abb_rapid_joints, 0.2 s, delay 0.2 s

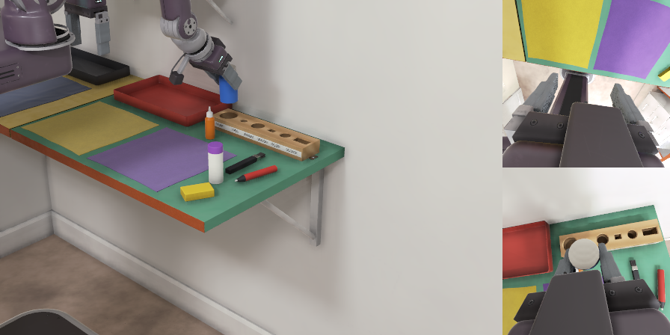R joints 11 30 49 93 -12 -34 1, 517 -253 156, 66 -1 -75, 0 -100 2, 42. L joints -45 21 13 122 0 24 45, 284 -37 254, 0 0 -100, 0 -100 0, 94. Torso joints 810. Base. Camera -727 -1430 767, 67 59 -44, 66 -75 0
T_ROB_R: MoveAbsJ [11.0,29.9,49.0,93.0,-11.6,-33.8,1.0], vmax, fine, tool0;
T_ROB_R: g_MoveTo 42.3;
T_ROB_L: MoveAbsJ [-45.1,21.4,13.2,121.7,0.0,23.7,45.2], vmax, fine, tool0;
T_ROB_L: g_MoveTo 94.0;
Set_torso [809.6];
Set_base [0.0,0.0,0.0];

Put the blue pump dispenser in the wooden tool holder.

T_ROB_R: MoveAbsJ [2.3,38.8,45.2,82.8,-2.3,-27.8,0.4], vmax, fine, tool0;
T_ROB_R: g_MoveTo 32.5;
T_ROB_L: MoveAbsJ [-45.2,21.4,13.2,121.7,-0.1,23.7,45.3], vmax, fine, tool0;
Set_base [0.1,-0.1,0.0];
